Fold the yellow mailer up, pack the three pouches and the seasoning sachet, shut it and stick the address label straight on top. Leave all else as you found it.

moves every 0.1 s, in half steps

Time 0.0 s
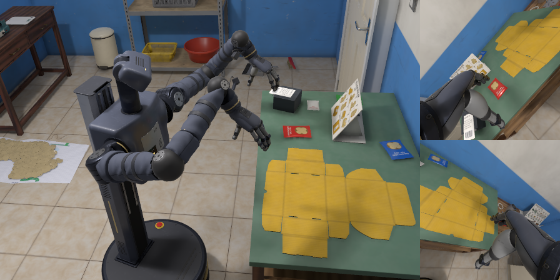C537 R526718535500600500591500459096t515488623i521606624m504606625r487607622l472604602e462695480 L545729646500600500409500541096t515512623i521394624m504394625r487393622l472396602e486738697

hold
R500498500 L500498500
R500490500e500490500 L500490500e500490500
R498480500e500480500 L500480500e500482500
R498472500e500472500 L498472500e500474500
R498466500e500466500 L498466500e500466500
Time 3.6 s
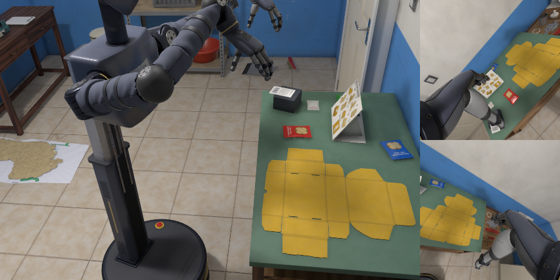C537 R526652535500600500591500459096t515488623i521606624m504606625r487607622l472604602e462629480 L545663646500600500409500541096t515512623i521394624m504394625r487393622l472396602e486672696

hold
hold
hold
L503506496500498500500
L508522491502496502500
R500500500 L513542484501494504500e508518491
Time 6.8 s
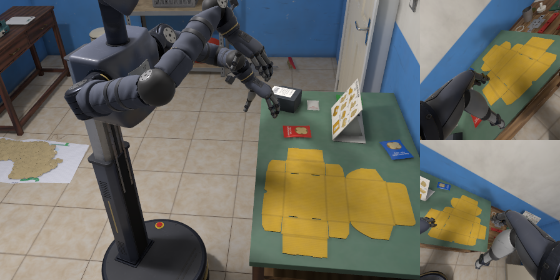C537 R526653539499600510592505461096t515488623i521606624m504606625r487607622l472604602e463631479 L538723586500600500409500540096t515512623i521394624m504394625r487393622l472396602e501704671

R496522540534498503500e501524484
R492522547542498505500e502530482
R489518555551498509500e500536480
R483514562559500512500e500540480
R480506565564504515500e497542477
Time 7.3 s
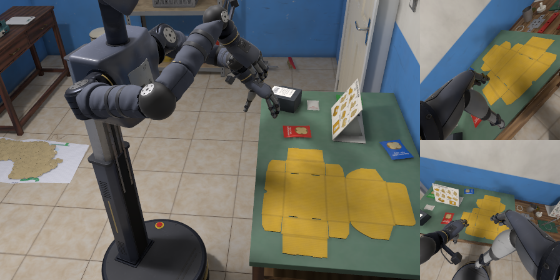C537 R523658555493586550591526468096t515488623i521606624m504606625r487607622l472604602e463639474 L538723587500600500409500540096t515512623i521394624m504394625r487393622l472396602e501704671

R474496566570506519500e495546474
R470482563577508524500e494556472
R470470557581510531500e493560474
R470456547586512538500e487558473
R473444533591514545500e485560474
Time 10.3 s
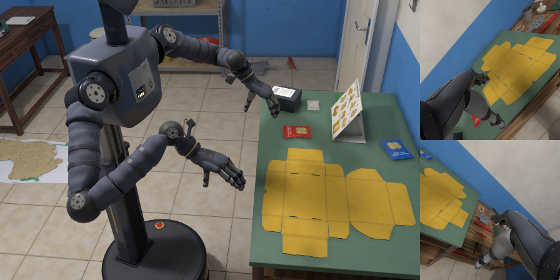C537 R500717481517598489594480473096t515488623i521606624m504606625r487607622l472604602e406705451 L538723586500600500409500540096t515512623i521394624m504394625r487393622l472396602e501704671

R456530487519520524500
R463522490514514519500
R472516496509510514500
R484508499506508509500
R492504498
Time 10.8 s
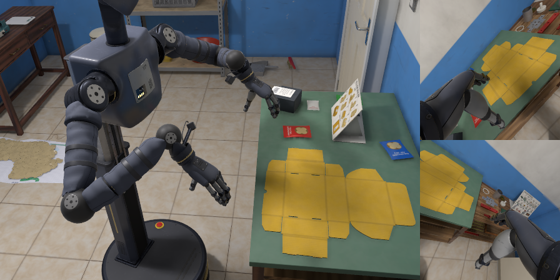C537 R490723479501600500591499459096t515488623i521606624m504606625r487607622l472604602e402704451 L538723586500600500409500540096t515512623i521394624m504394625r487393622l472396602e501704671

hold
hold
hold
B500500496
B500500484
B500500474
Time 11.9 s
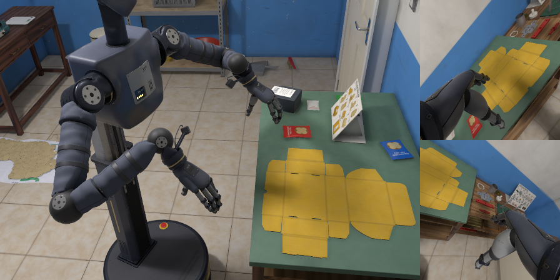C537 R486723473501600500588499453096t515488623i521606624m504606625r487607622l472604602e398704449 L540723577501600500411501546096t515512623i521394624m504394625r487393622l472396602e510704663

B548500501
L510504492 B556500500
B558500500
B557500500
B551500500
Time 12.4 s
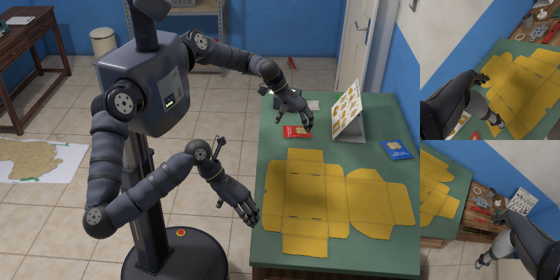C537 R513724458500600500589500453096t515488623i521606624m504606625r487607622l472604602e423704436 L568724562500600500411500546096t515512623i521394624m504394625r487393622l472396602e536704649

B542500500
B529500500
B515500500
B504500506
R491494506 B499500519
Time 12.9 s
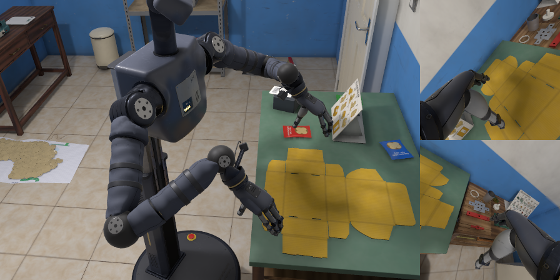C537 R526724452500600500589500454096t515488623i521606624m504606625r487607622l472604602e436704429 L580724556499600500411499546096t515512623i521394624m504394625r487393622l472396602e547704643

B499500537
R505500503 L503502505 B500500552
R510502502 B500500561
B500500566
L498498502 B500500566
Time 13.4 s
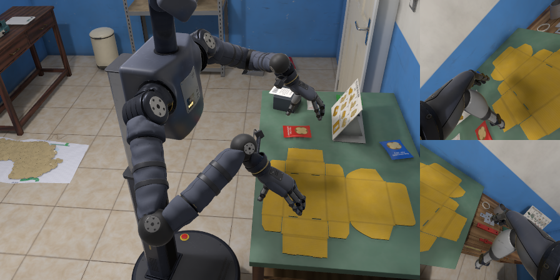C537 R545724470500600500596500472096t515488623i521606624m504606625r487607622l472604602e461704430 L578724582500600500404500528096t515512623i521394624m504394625r487393622l472396602e529704661

B500500560
B500500549
B500500535
R501502496 B500500519
L501500496
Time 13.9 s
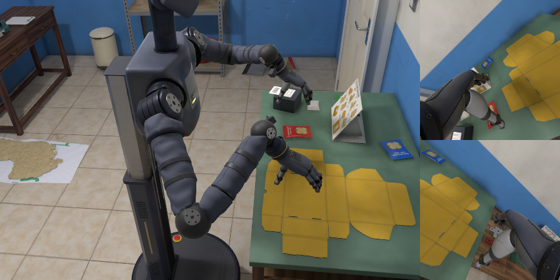C537 R558723487500600500599500488096t515488623i521606624m504606625r487607622l472604602e482704433 L572724604500600500401500512096t515512623i521394624m504394625r487393622l472396602e511704673

R497500495 L499498496
hold
hold
hold
R504506501 L504506501
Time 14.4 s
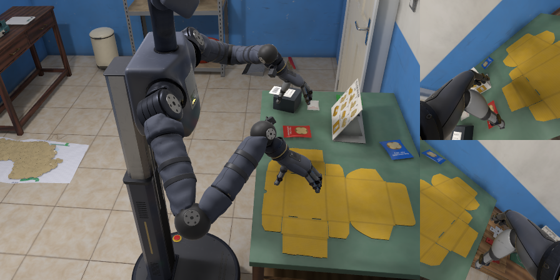C537 R557723486500600500599500488096t515488623i521606624m504606625r487607622l472604602e482704433 L572723603500600500401500512096t515512623i521394624m504394625r487393622l472396602e511704673

R517538495501502504500 L521538496501502504500
R532572492501502506500 L540572494501502506500
R540588492500502508500 L551586492500502508500
R543590491500502508500 L553588493501502506500
R540590492501502506500 L551590492501502506500
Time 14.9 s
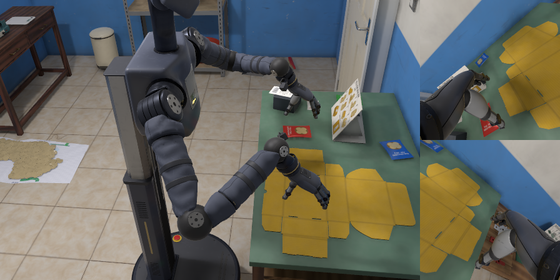C537 R565741484494600501599506486096t515488623i521606624m504606625r487607622l472604602e483710438 L582741601494600501401494514096t515512623i521394624m504394625r487393622l472396602e512710667

R539588492501502506500 L550590494501502506500
R539588492503504507500 L550588494501502506500
R541588490503504507500 L551588492501504506500
R539590492501502506500 L549590492501504506500
R534590493501502506500 L542590492501502506500
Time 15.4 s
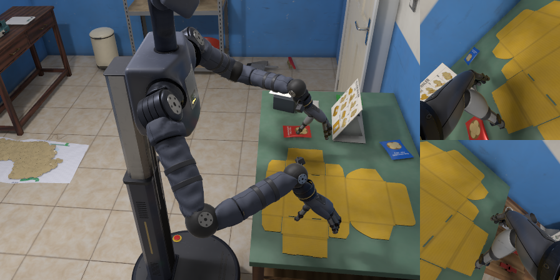C537 R576765482486599502598514484096t515488623i521606624m504606625r487607622l472604602e487717446 L595765600486599502402486517096t515512623i521394624m504394625r487393622l472396602e517717656

R519592496 L525594497501500504500
R504588499 L508592500
R494564501e495514513 L498566502
R494536501 L496536501
R496522501 L496524501
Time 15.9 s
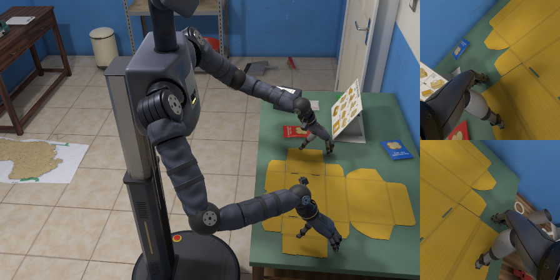C537 R578785481485599503597515483096t515488623i521606624m504606625r487607622l472604602e488722451 L598785600484599503403484517096t515512623i521394624m504394625r487393622l472396602e517722649

R495522503 L496522499
R498514502 L498514500
R498506500500500502500
hold
hold
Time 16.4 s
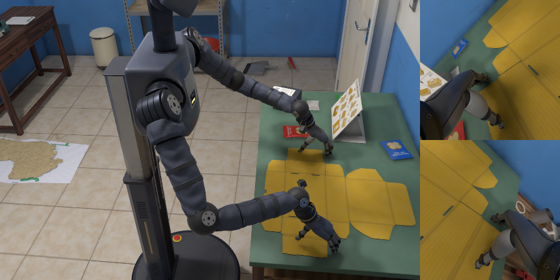C537 R577787482485599503597515483096t515488623i521606624m504606625r487607622l472604602e487723452 L597787599486599502402485517096t515512623i521394624m504394625r487393622l472396602e516723649

R489504502 L489506502
R477504503 L476504505e490498518
R466504505 L460504506e480498527
R462504506500498502500 L449504508500498502500
R458504506500496502500m500496501 L445504509499496504500
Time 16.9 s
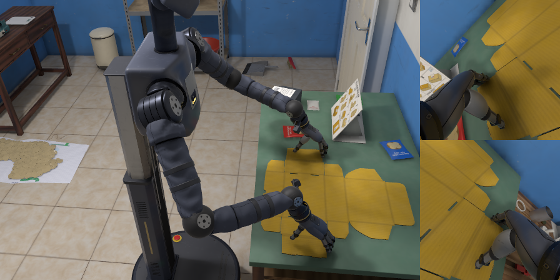C537 R572787483486599502598514484096t515488623i521606624m504609625r487607622l472604602e483723450 L591787600486599502402486516096t515512623i521394624m504391625r487393622l472396602e511723654

R458504506 L447504511501496504500m500504501
R460504506501496504500m500496501 L447504509
R462504504m500496501 L447504507501496504500m500504502
R469504504m500495502 L458504508m500504502
R477504501502498502500 L473506504i500501500m500505501
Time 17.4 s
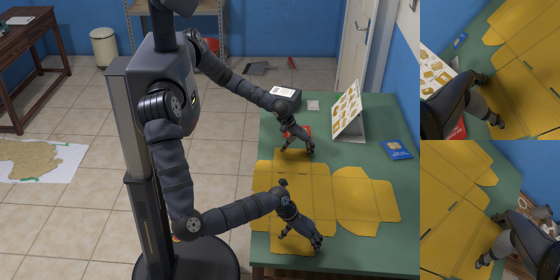C537 R562787484486599502598514487096t515488623i521606624m504608625r487607622l472604602e476722447 L578787602486599502402486513096t515512623i521394624m504391625r487393622l472396602e503723660

Ri500499500 L485506503
R496506501 L493506503m500506501
Rm501495501
Ri500501500 Lm500505501
R498502500 L498502502
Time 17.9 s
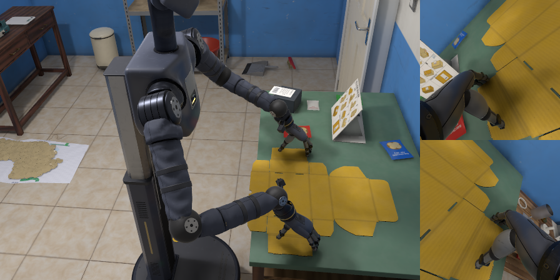C537 R561787484486599502598514487096t515488623i521606624m504607626r487607622l472604602e475722446 L576787603486599502402486513096t515512623i521395624m504393625r487393622l472396602e502723661

R504480499 L504480501i500501500m500505501
R511458498m500496500 L510458500
R511462498m500500499 L512462500i500499500m501500500
Rm500503499 Li500499500m500497499
Li500499500
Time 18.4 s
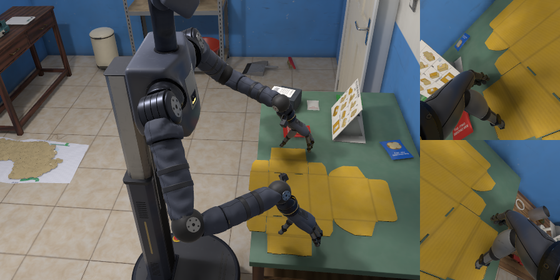C537 R563781484485599502598515487096t515488623i521606624m504604626r487607622l472604602e476721445 L578781603484599502402484513096t515512623i521394624m504396626r487393622l472396602e504721662

Rm500503500 Lm500497499
Lm500499500
Lr500502500
Li501500500r500520501l501508504
Li502500500m501500500r501552487l503537506
Li502500500m502500500r502561457l507561486
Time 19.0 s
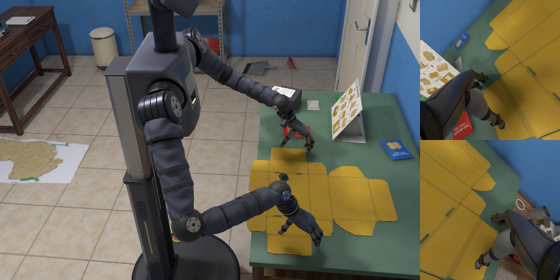C537 R563781484485599502598515487096t515488623i521606624m504607626r487607622l472604602e476721445 L578781603484599502402484513096t515512623i522394624m504394625r488420621l473410608e504721662

Lr502540448l506552460
Li501500500r502512463l504525456
Lr501501488l500503472
Lr500500498l500500492
Lr500500498l501500498
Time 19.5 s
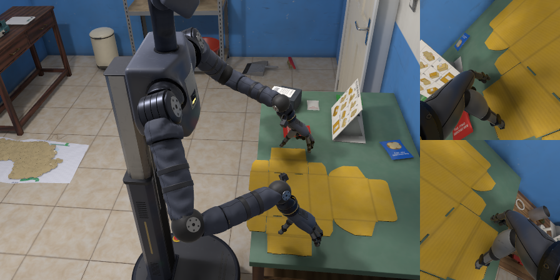C537 R563781484485599502598515487096t515488623i521606624m504607626r487607622l472604602e476721445 L578781603484599502402484513096t515512623i524394624m506394625r490460569l479462562e504721661

Ri499500500m499493500r500499500 Lr500499497l501500498
Ri497500500m499470495r500480501l501492504 Lr500500498l500499498
Ri495500500m501446475r501448487l503463506 Lr500500499
Rm502450459r502438457l507439486 Lr500500499
Rm501472458r502460448l506448460
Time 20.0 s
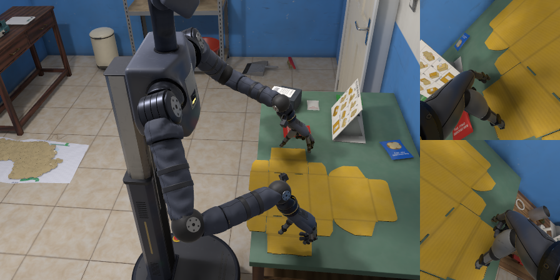C537 R562781484485599502598515487073t515488623i517604624m505548592r489544592l477550599e476721445 L578781603484599502402484513096t515512623i524394624m506394625r490460566l479461560e504721661

Ri498501499m500491475r502488463l504475456
Rm501498490r501499488l500497472
Rm501499496r500500498l500500492
R502500500t500504501i500496500r500500497l500501496 L499500496498502498500t500496501i500508501m500504500
R510502502500490498500t500511501i500489500m500500499 L496500479498514498500t500488501i500516501m500512500
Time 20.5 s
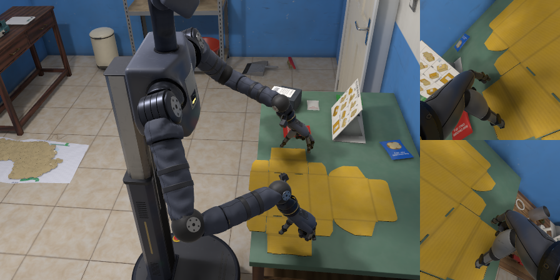C537 R563781484485599502598515488065t515490624i515597626m507543574r490540568l478539561e477721445 L578781602485599502402485515096t515510624i524400625m506397625r490460566l479461560e504721662

R519504506500480498500t500514501 L492502461498528498500i500514501m500512500
R523504505501478496500t500512498i500494498 L490502451496536497500t500487500i500505500m500512500
R525504507503478496500t500510493i500492487 L490502451496538497500t500495500i500504500m500505500
R523506507503478496500t501512484i501489482 L491502453496538497500t500495500m500505500
R523504507501476496500t500510485i501491485 L489504453496536497500t500495500m500502500l500500499
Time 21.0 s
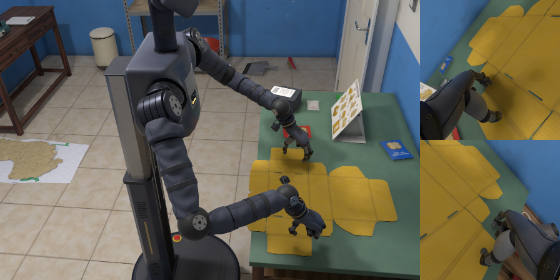C537 R569782486487599501599512510034t516513613i516579611m506543574r490540566l478539560e481719445 L575782589488599504413488547069t515495624i524412625m506411625r490460566l479461560e507721659

R523504507501476496500t499504492i500497494 L490502451495536497500t500486500i500505500m500506500r500500498l500500498
R525504507503476495500t499501499i500499500 L490502451495536497500t500499500i500501500m500501500r499500500l501500500
R523506505503478495500t501508498i501493498m500500498r500501498l501500498 L489502453496536497500i500499500r500500501l500500501
R523506505501478496500t500502499i500497499m500501500r500500499l501500500 L489502453496536497500r500500501l500500501
R523506507501476496500t501507497i501493497m500500498r500500498l500500499 L490502451496536497500t500503500
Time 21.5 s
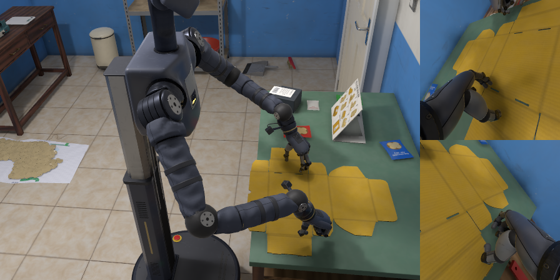C537 R576784488491600499595509531024t516519607i517573607m506544573r490540565l479539559e486718446 L573782576493600504433492574065t515493624i524413625m506413625r490460566l478461560e512721656

R523504507503476496500t500498499i499504501m500500501r500500501l500500501 L489502453496538497500
R523504507503478496500 L489500453495538497500e528492481
R523506507501478496500 L489502453495536497500
R523504507501478496500i500501500 L490502451496536497500
R523506507503476496500 L491502453496536497500
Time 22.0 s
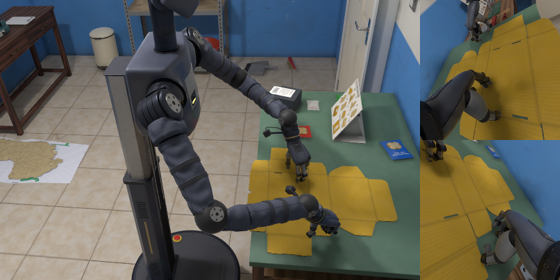C537 R582785490495600499586505551027t516518606i516576608m506544574r490540566l479539559e493716448 L570783563497600503463496593066t515494624i524413625m506413625r490460566l478461560e519720649

R523506505503476496500 L489502453496536497500
R523504507501476496500 L489502453496536497500
R523504507501478496500 L489502453496536497500
R523504507503478495500 L491504457496534497500
R523506505503476496500 L494510472498522500500
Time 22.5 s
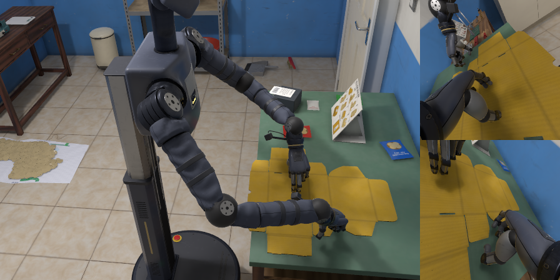C537 R589787491498600501572501569027t516518606i516576608m506544574r490540566l479539559e500716454 L568784550500600500495500600066t515494624i524413625m506412625r490460566l478461560e525720639

R523506507501476496500 L498514489t500504500i500496500m500496500
R523504507501478496500 L500520500t500505500i500495500m500495500
R521504506501478496500 L500524502
R513502505 L500526502
R506500501500496498500 L498526500
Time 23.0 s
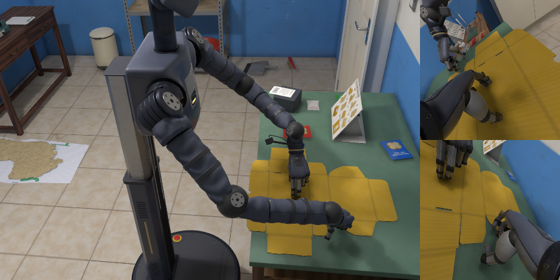C537 R594788493501600501560498580027t516518606i516576608m506544574r490540566l479539559e508716461 L568789549500600499496501600075t515499624i524408625m507410625r490460566l478461560e525722636

L497524504
Lm500497501
Lm500496501
L499522506502500500500
Lt500498500i500499500m500495501
